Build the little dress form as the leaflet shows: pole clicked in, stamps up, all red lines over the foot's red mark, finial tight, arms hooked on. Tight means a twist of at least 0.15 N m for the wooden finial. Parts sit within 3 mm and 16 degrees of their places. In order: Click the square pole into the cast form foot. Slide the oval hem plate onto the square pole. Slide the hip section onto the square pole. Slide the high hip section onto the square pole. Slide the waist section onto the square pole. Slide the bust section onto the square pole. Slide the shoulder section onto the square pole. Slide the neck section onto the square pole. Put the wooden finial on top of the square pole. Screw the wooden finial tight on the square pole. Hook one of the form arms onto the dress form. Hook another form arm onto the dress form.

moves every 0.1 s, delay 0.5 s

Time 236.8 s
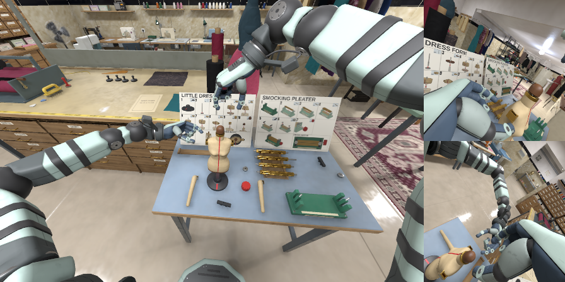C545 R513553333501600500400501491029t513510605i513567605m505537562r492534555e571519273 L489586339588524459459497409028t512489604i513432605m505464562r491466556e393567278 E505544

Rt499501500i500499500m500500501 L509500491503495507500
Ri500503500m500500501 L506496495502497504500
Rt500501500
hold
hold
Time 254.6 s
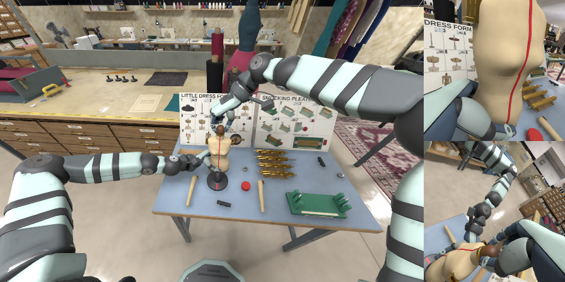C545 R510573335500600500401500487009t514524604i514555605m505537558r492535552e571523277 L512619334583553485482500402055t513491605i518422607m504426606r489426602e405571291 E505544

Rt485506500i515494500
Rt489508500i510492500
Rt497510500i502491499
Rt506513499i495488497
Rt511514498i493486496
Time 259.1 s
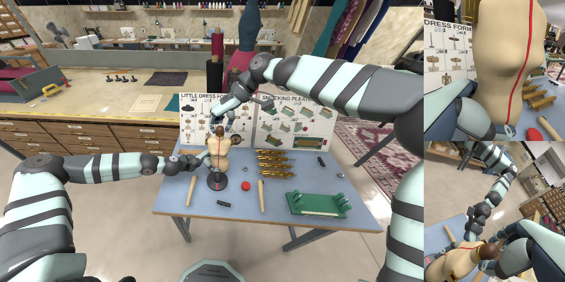C545 R510573335500600500401500487015t504521605i521560605m505537558r492535552e571523277 L512619334583553485482500402055t512492604i518422607m504426605r489426602e405571291 E505544

hold
Rt512508498i494491496
Rt512509497i494490496
Ri494490496
Rt512512496i494489496
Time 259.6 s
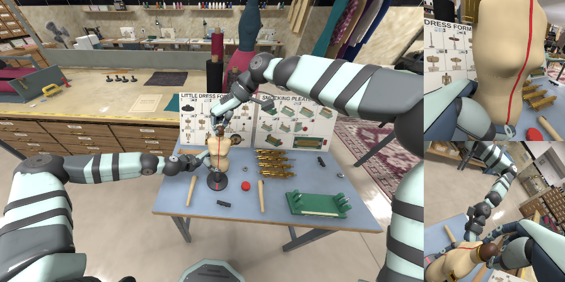C545 R510573335500600500401500487001t500530605i525551605m505537558r492535552e571522277 L512619334583553485482500402055t512492604i518422607m504426605r489426602e405571291 E505544

Ri495488496
Rt510514495i496487496
hold
Rt503498500i497502500
Rt501495500i498505500
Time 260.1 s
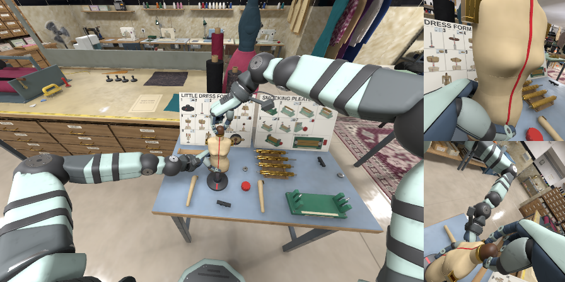C545 R510573335500600500401500487008t506526605i520555605m505537558r492535552e571523277 L512619334583553485482500402055t512492604i518422607m504426605r489426602e405571291 E505544

Rt500495500
R501500499t495496500i504502500
Rt489500500i511499500
Rt485505500i515495500
Rt487507499i512493499
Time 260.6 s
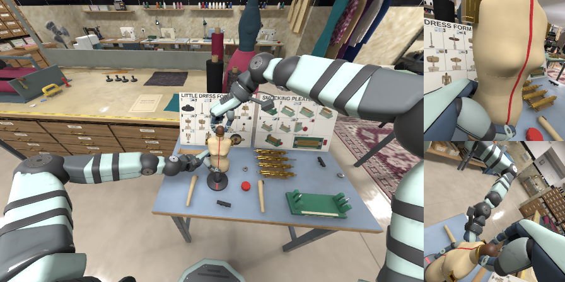C545 R510573335500600500401500487011t514524605i513557606m505537558r492535552e571523277 L512619334583553485482500402055t512492604i518422607m504426605r489426602e405571291 E505544

Rt495509499i504492499
Rt505512499i496489498
Rt511514499i493486497
Rt512509500i494490497
Rt511508499
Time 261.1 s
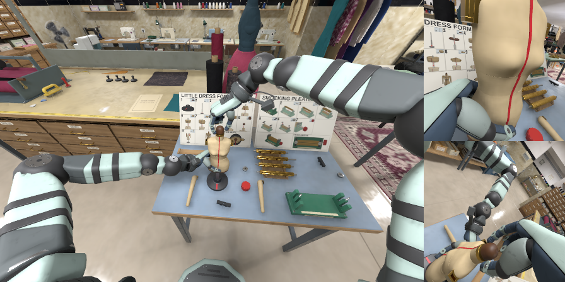C545 R510573335500600500401500487015t504520605i522560606m505537558r492535552e571523277 L512619334583553485482500402055t512492604i518422607m504426605r489426602e405571291 E505544

Rt511508498i494491496
Rt511509497i494491496
Rt511510497i493490496
Rt511511496i493490496
Rt510513496
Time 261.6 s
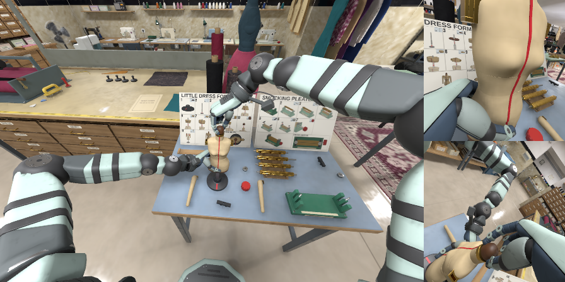C545 R510573335500600500401500487003t502529605i525551605m505537558r492535552e571523277 L512619334583553485482500402055t512492604i518422607m504426605r489426602e405571291 E505544

Rt509514495i496488496
hold
Rt502499500i497501500
Rt501496500i498504500
Rt500494500i498505500
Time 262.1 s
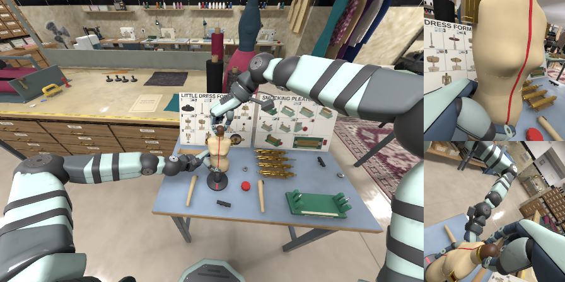C545 R510573335500600500401500487009t509525605i518555606m505537558r492535552e571523277 L512619334583553485483500402055t512491604i518422607m504426605r489426602e405571291 E505544

Rt497496499i501503499
Rt491499500i508500500
Rt485504500i513496500
Rt485507500i514494500
Rt492508499i508493499 Lt500487499m499507500r501501501
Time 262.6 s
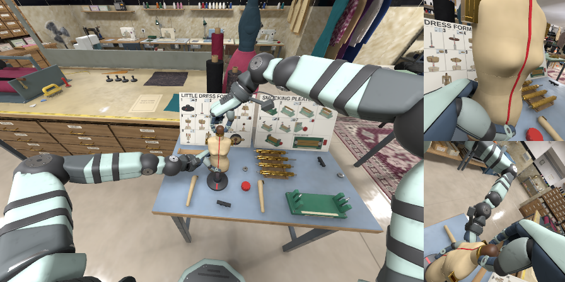C545 R510573335500600500401500487013t515522605i513559606m505537558r492535552e571523277 L512619334583553485482500402055t512491604i518422607m504426605r489426602e405571291 E505544

Rt502511499i500490498
Rt509513499i493487497
Rt510513498i492487496 Lm500508499
Rt511508499i494491497
Rt512508499
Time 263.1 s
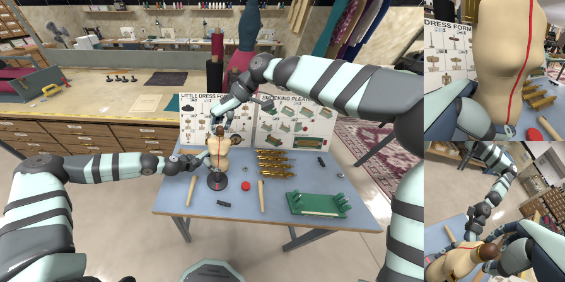C545 R510573335500600500401500488013t500522605i525558606m505537558r492535552e571523277 L512619334583553485482500402055t512491604i518422607m504426605r489426602e405571291 E505544

Rt513508498i495491497
Ri494491496
Rt512511496i493490496
Rt512512496i494489496
Rt511513495i495488496
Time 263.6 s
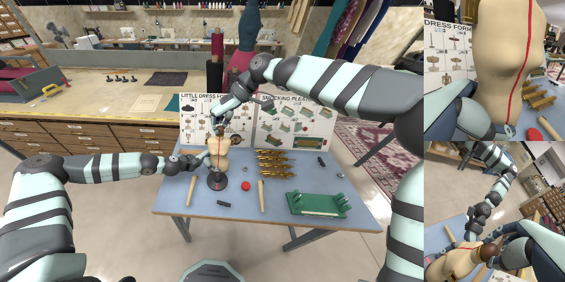C545 R510573335500600500401500487002t500530604i524551605m505537558r492535552e571523277 L512619334583553485482500402055t512491604i518422607m503426606r490426603e405571291 E505544

Rt509514495
hold
Rt502498500i498502500
Rt501495500i499505500
Rt499495500
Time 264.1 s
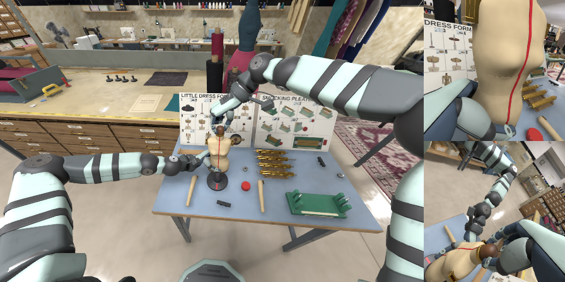C545 R510573335500600500401500487009t508525605i518555605m505537558r492535552e571523277 L512619334583553485482500402055t513491604i518422607m503426606r490426603e405571291 E505544

Rt494497500i505502500
Rt487501500i511498500
Rt484506500i514494500
Rt489508500i511493500
Rt498510499i503491499
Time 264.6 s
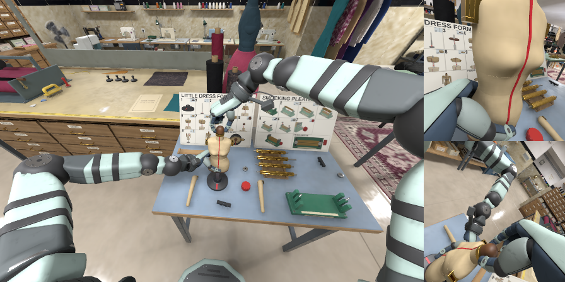C545 R510573335500600500401500487013t514523605i512559605m505537558r492535552e571523277 L512619334583553485482500402055t513491604i518422607m503426606r490426603e405571291 E505544

Rt507513499i496488498
Rt511514498i492486496
Rt512508499i494490497
hold
Rt512508498i494491496
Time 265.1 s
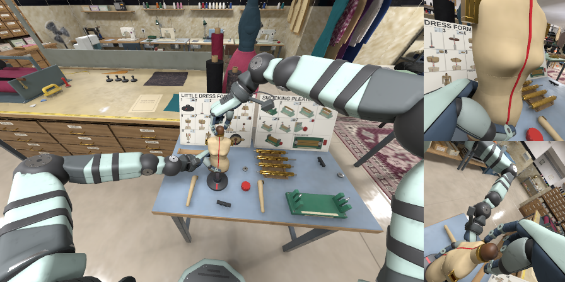C545 R510573335500600500401500487011t498524605i527556606m505537558r492535552e571523277 L512619334583553485482500402055t513491604i518422607m503426606r490426603e405571291 E505544

Rt511509497
Rt511510496i493491495
Rt511512496i493490496
Rt511513496i494489496
Ri495488496
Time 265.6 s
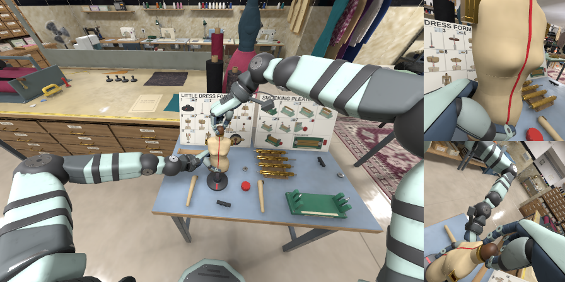C545 R510573335500600500401500487003t502528605i525551605m505537558r492535552e571523277 L511619334583553485482500402055t513491604i518422607m503426606r490426603e405571291 E505544

Rt507514495i498487496
Rt501499499i498502500
Rt499495499i499505500
Rt498494500i499505500
Rt495496500i503503500
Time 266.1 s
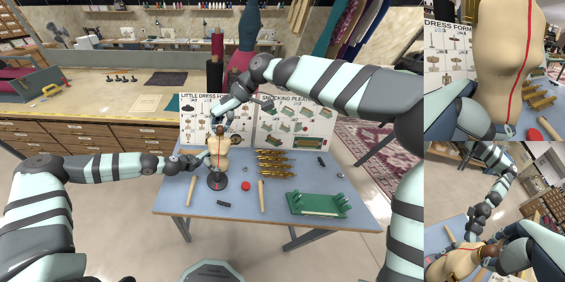C545 R510573335500600500401500487009t510525605i516555605m505537558r492535552e571523277 L512619334583553485482500402055t513491604i518422607m503425606r490426603e405571291 E505544

Rt489500500i509500500 Lr499501499
Rt485504500i514496500
Rt486507500i513493500
Rt494508500i506492499
Rt504512499i498489498
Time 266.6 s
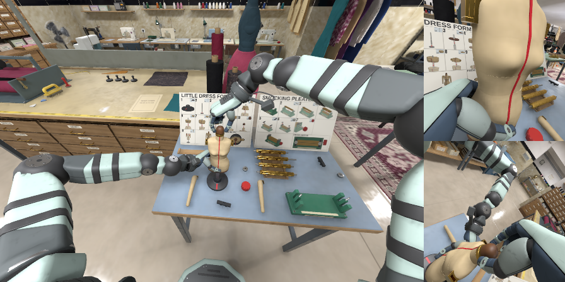C545 R510573335500600500401500487015t514521604i512560605m505537558r492535552e571523277 L512619334583553485482500402055t513491604i518422607m503425606r490426603e405571291 E505544

Rt510514499i493487497
Rt513509499
Ri494491497
hold
Rt511509498i494490496
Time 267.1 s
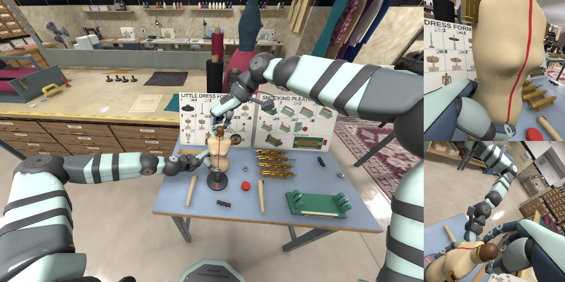C545 R510573335500600500401500487009t497525605i528555605m505537558r492535552e571523277 L512619334583553485482500402055t513491604i518422607m503426605r489426602e405571291 E505544

Rt511510497i494490496
Rt512511496i494490496
Ri494489495
Rt511513495i495488495 Lt498488499m501508500r500502500
Rt509514495i497487496
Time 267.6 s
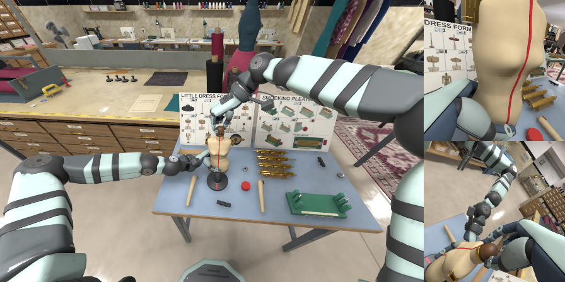C545 R510573335500600500401500487005t503528605i524552606m505537558r492535552e571523277 L512619334583553485482500402055t513491604i518422607m503426605r489426602e405571291 E505544

Rt504499499i497501500
Rt502497500i499503500
Rt501495500i499504500
Rt498496500i500503500
Rt492498500i506501500
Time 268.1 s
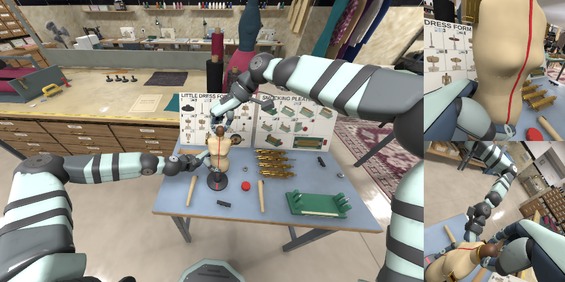C545 R510573335500600500401500487010t510525605i515556605m505537558r492535552e571523277 L512619334583553485482500402055t513491604i518422607m503425606r489426602e405571291 E505544

Rt486502500i512497500
Rt485506500i514494500
Rt490508500i509493500
Rt500510500i502491499
Rt508513499i495487497
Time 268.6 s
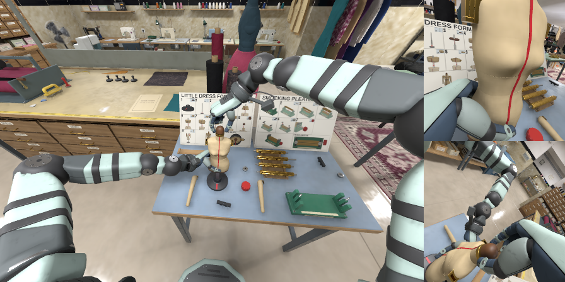C545 R510573335500600500401500487017t513520604i513561605m505537558r492535552e571523277 L512619334583553485482500402055t512491605i518422607m504426606r489426602e405571291 E505544

Rt511514498i492486496
Rt512508499i494491497
hold
Rt512509498i495491496
Rt511510497i494491496
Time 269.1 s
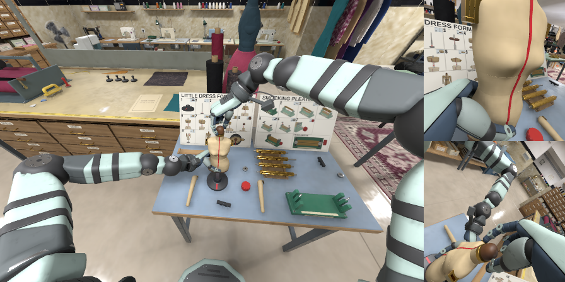C545 R510573335500600500401500487004t499528605i527552605m505537558r492535552e571523277 L512619334583553485482500402055t512491605i518422607m504426606r489426602e405571291 E505544

Rt511511496i493490496
Rt511512496i494489496
Rt510513495i495488496
Ri496488496
R501500499t506515495
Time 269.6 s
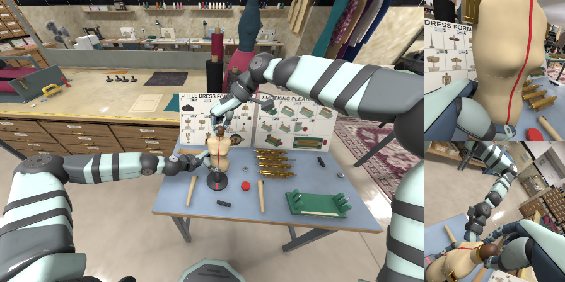C545 R510573335500600500401500487005t504527605i524552605m505537558r492535552e571523277 L512619334583553485483500402055t512491605i518422607m504426606r489426602e405571291 E505544

Rt501498500i498503500
Rt499495500i499506500
Rt498494500
Rt494496500i504503500
Rt488500500i510499500
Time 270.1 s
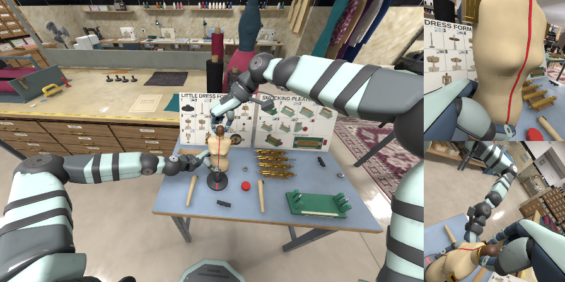C545 R510573335500600500401500487009t514524605i514555605m505537558r492535552e571523277 L512619334583553485482500402055t512491605i518422607m504425606r489426602e405571291 E505544

Rt484505500i514495500
Rt486507500i512493500
Rt496509499i505492499
Rt506513499i497489498
Rt511515498i493486496
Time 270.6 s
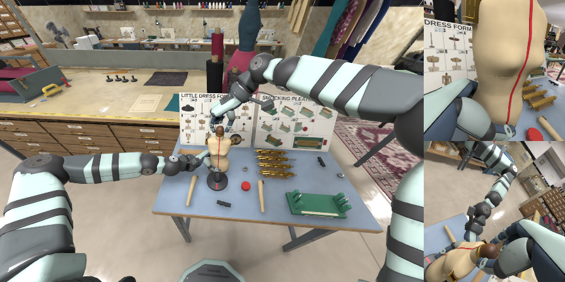C545 R510573335500600500401500488017t513520605i513561605m505537558r492535552e571523277 L512619334583553485482500402055t512491605i518422607m504426606r489426602e405571291 E505544

Rt512509499i494490497
Ri494491497
Rt511508499
Rt511509497i494491496
Rt512510497i494490496 Lt499487499m499508499r501501500
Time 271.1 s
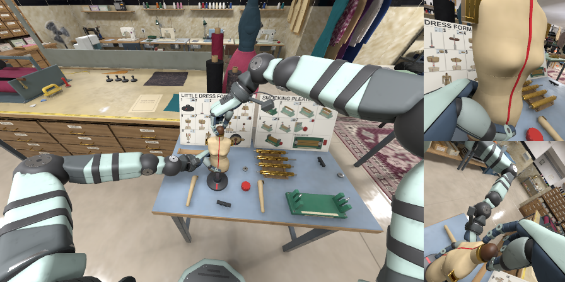C545 R510573335500600500401500487003t499529605i526551605m505537558r492535552e571523277 L512619334583553485482500402055t512491605i518422607m504426606r489426602e405571291 E505544

Rt512511496i493490496
Rt512512496
Rt511514495i496488496
Ri498487496
Rt503499500i497501500
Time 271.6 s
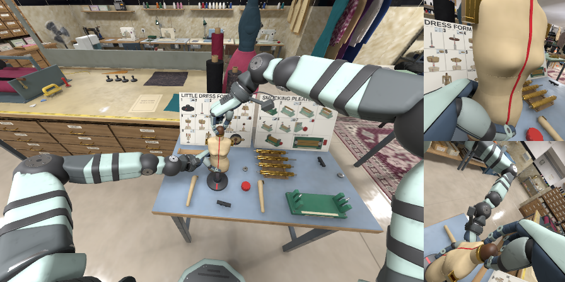C545 R510573335500600500401500487005t503527605i523552605m505537558r492535552e571523277 L512619334583553485482500402055t512491605i518422607m504426606r489426602e405571291 E505544

Rt502496500i498503500
Rt501495500i499505500
Rt498496500i502503500
Rt491499500i508501500
Rt486503500i513496500
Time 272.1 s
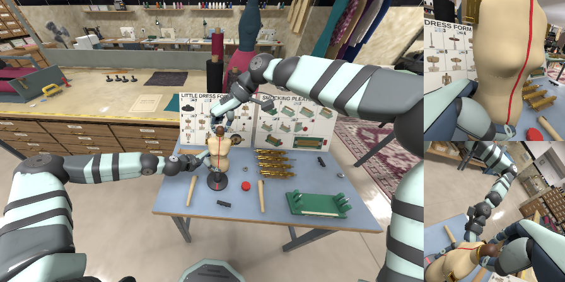C545 R510573335500600500401500487010t513524605i514556605m505537558r492535552e571523277 L512619334583553485482500402055t512491605i518422607m503426606r490426602e405571291 E505544

Rt485507499i513493499
Rt492508499i508492499
Rt501511499i499490498
Rt509513499i494487497
Rt511513498i493487496
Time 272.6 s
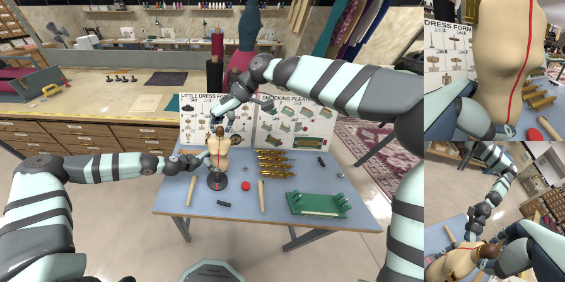C545 R510573335500600500401500487017t509520605i518561606m505537558r492535552e571523277 L512619334583553485482500402055t512491605i518422607m503426606r490426602e405571291 E505544

Rt511508500i494491498
Rt511508499i494492497
Rt512508498i494492496
Rt512510497i494491496
Rt512511496i494491496
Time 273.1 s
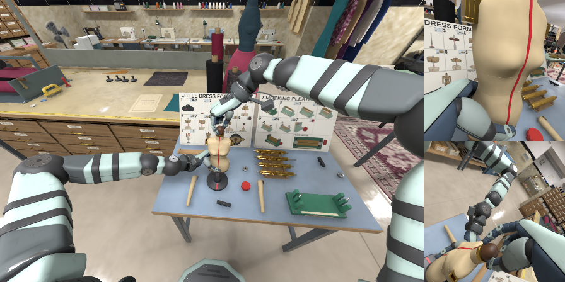C545 R510573335500600500401500487002t500529604i526550604m505537558r492535552e571522277 L512619334583553485482500402055t512491605i518422607m503426606r490426602e405571291 E505544

Ri494490496
Rt510513495i495489496
hold
Rt506514495
Rt500497500i497503501
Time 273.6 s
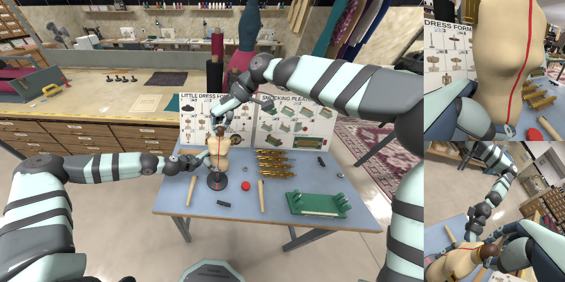C545 R510573335500600500401500487006t505526605i522553605m505537558r492535552e571523277 L512619334583553485482500402055t512491605i518422607m503426606r490426602e405571291 E505544

Rt499494500i498506500
Rt497494500
Rt493497500i505502500
R501500499t487501500i511498500
Rt484506500i514494500
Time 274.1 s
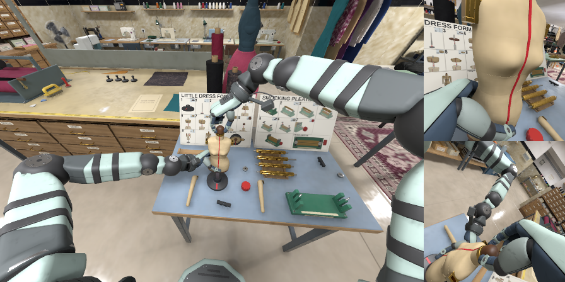C545 R510573335500600500401500487009t515525604i514555605m505537558r492535552e571523277 L512619334583553485482500402055t512491605i518422607m503425606r490426602e405571291 E505544

Rt489508500i511493500
Rt498510499i503492499
Rt507513499i496488498
Rt511514498i492486496
Rt512508499i494490497
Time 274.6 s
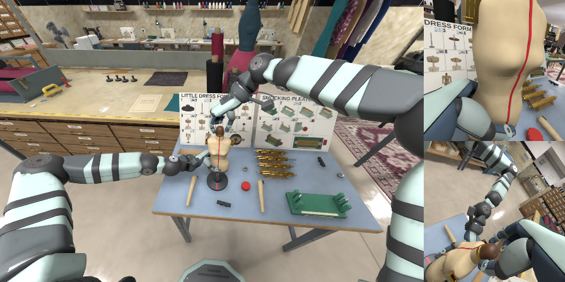C545 R510573335500600500401500488017t508520605i518561606m505537558r492535552e571523277 L512619334583553485482500402055t512491605i518422607m503426606r490426602e405571291 E505544

Ri494491497
Rt512508498
Ri494491496
Rt512511496i494490495
Rt512512496i494490495
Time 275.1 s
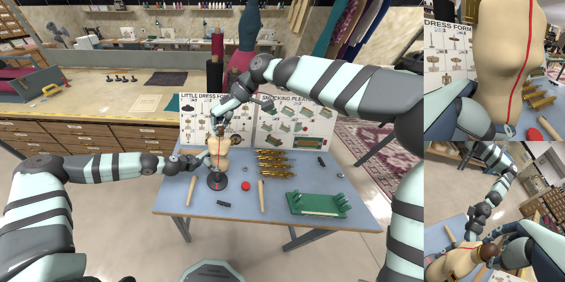C545 R510573335500600500401500488001t500530604i525550605m505537558r492535552e571523277 L512619334583553485482500402055t512491605i518422607m503426606r490426602e405571291 E505544

Rt511513496i494488496
Rt510513495
hold
Rt503498500i498501500
Rt501495500i498504500 Lt500487499m501508499r499502501
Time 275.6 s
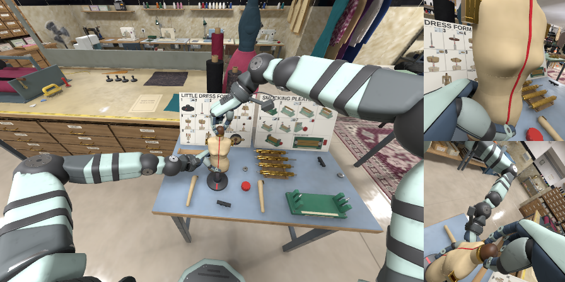C545 R510573335500600500401500487008t506526605i520554605m505537558r492535552e571523277 L512619334583553485482500402055t512491605i518422607m503426606r490426602e405571291 E505544

Rt501495500i499504500
Rt497496500i503503500
Rt490500500i509500500
Rt485504500i514496500
Rt486507500i513493500
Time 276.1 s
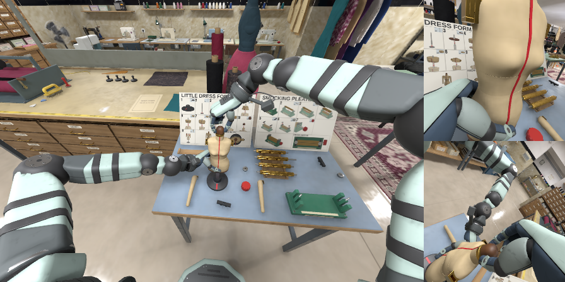C545 R510573335500600500401500487011t514524604i513557606m505537558r492535552e571523277 L512619334583553485482500402055t512491605i518422607m503426606r490426602e405571291 E505544

Rt493509500i506492499
Rt503512499i498489498
Rt510514498i493486496
Rt513509499
hold
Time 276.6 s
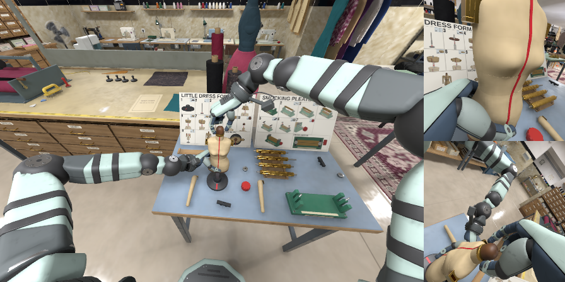C545 R510573335500600500401500487016t505521605i521560606m505537558r492535552e571523277 L512619334583553485482500402055t513491605i518422607m504426606r489426603e405571291 E505544

Ri494491497
Rt510509497i493491496
Rt511510497i493491496
Rt511511496i493490496
Rt511513496i494490496
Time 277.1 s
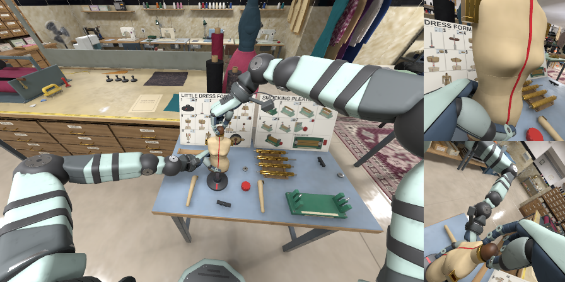C545 R510573335500600500401500487002t501529605i525550605m505537558r492535552e571523277 L512619334583553485482500402055t513491605i518422607m504426606r489427603e405571291 E505544

Rt510514495
Ri498488496
Rt502499499i497501500
Rt500496500i498504500
Rt499494500i498505500 Lt499488499r501501499
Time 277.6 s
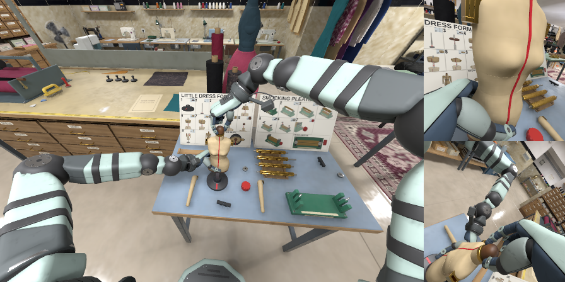C545 R510573335500600500401500487008t507525605i519554605m505537558r492535552e571523277 L512619334583553485482500402055t513491605i518422607m504426606r489426603e405571291 E505544

Rt498496500i501504500
Rt492498500i506501500
Rt486503500i512497500
Rt485507500i514494500
Rt490508500i509492500
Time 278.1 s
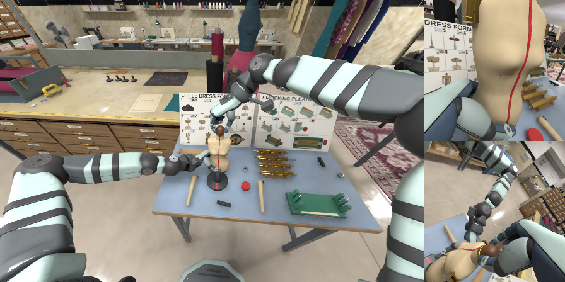C545 R510573335500600500401500487012t515523605i513558606m505537558r492535552e571523277 L512619334583553485482500402055t513491605i518422607m504425606r489426603e405571291 E505544

Rt500510500i502491499
Rt508513499i495487497
Rt511514498i492486496
Rt512508499i494491497
hold
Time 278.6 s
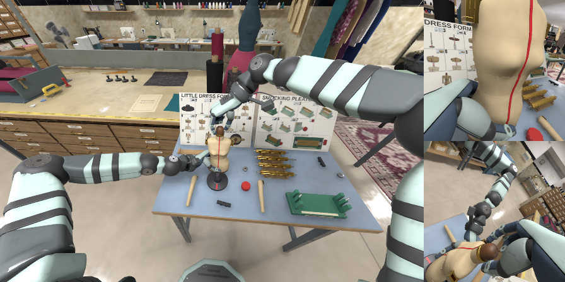C545 R510573335500600500401500487012t499523605i526557606m505537558r492535552e571523277 L512619334583553485482500402055t513491605i518422607m504426606r489426602e405571291 E505544

Rt512508498i495491496
Rt512510497i494491496
Rt512511496i493490495
Rt512512496
Ri495488496
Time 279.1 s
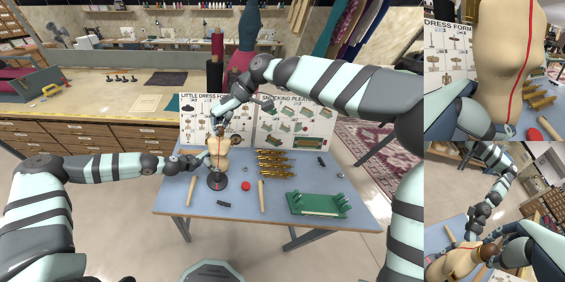C545 R510573335500600500401500487003t501529605i524551605m505537558r492535552e571523277 L512619334583553485482500402055t513491605i518422607m504426606r489426602e405571291 E505544

Rt510514495i496487496
hold
Rt503498500i497502500
Rt501495500i498504500
Ri499504500
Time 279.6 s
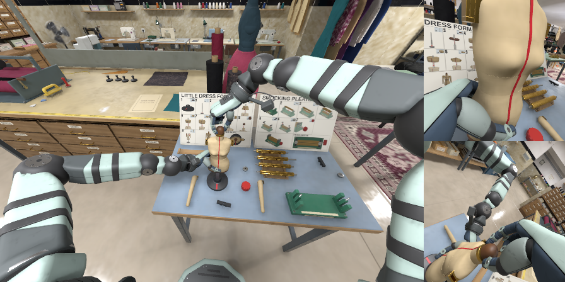C545 R510573335500600500401500487009t507525605i519555605m505537558r492535552e571523277 L512619334583553485482500402055t513491605i518422607m504426606r489426602e405571291 E505544

Rt495496500i504503500
R501500499t489500500i511499500
Rt484505500i514495500
Rt486507499i512493499
Rt495509499i504492499
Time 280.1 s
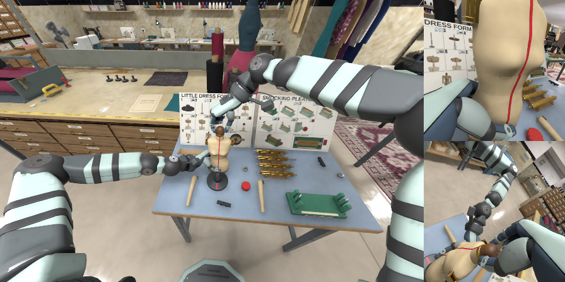C545 R510573335500600500401500487013t514523605i512559606m505537558r492535552e571523277 L512619334583553485482500402055t513491605i518422607m504426606r489426602e405571291 E505544

Rt505512499i497489498
Rt511514499i493486497
Rt512509499i494490497
Rt512508499
Ri494491496
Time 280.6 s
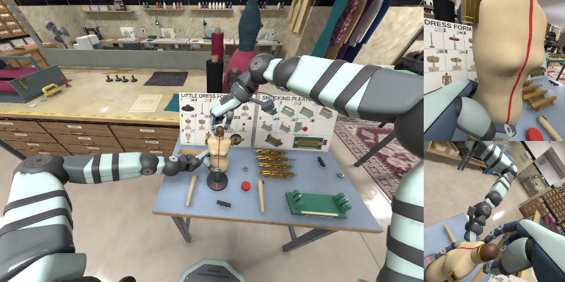C545 R510573335500600500401500487010t497524605i527556605m505537558r492535552e571523277 L512619334583553485482500402055t513491605i518422607m504426606r489426602e405571291 E505544

Rt511509497i494491496
Rt511510497i494491496
Rt511512496i494490496
Rt510513495i494489496
Rt509514495i495488496
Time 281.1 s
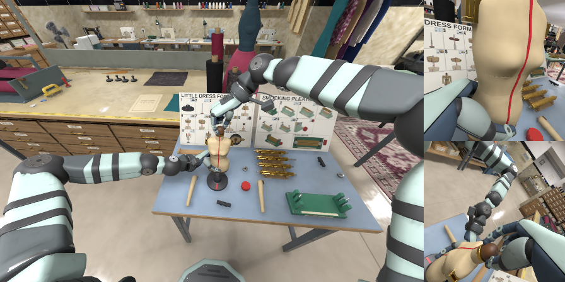C545 R510573335500600500401500487003t502528605i524551605m505537558r492535552e571523277 L512619334583553485482500402055t513491605i518422607m504426606r489426602e405571291 E505544

Rt508514495
Rt502499500i497502500 Lt498487498i500501500r501503500
Rt500496500i498505500
Rt499494500i499506500 Lm499509498
Rt497496500i502503500
